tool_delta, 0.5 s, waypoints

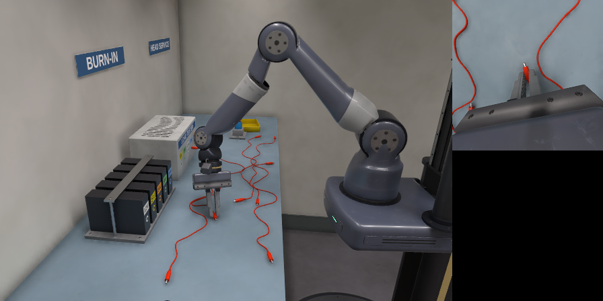R -33 542 870, 8 93 -36, -98 0 -22, 9. Camera 557, 0 37 93, 100 -1 0

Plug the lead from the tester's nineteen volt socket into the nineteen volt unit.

R503502475493500519491
